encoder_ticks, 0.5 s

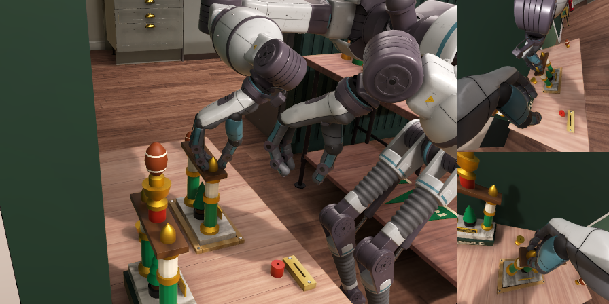R joints 125 9 -92 96 59 -104 113, 732 148 212, 1 0 -100, 87 -49 1, 11, tips 20 46 152, 35 81 154, 8 75 154. L joints 87 71 -36 109 100 -79 -21, 656 361 295, 0 0 -100, -57 82 0, 39, tips 22 -28 153, 33 -87 154, 9 -88 154. Torso joints 380. Base. Camera 1096 944 698, -39 -79 -47, -91 41 6
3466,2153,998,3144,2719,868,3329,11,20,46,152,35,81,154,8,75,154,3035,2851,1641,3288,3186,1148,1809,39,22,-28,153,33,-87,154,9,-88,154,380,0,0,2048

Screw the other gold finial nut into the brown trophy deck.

3535,2095,919,3065,2864,834,3527,0,27,80,137,31,62,147,8,60,147,3040,2847,1640,3289,3184,1144,1814,39,22,-28,153,33,-87,155,9,-87,154,378,0,0,2048
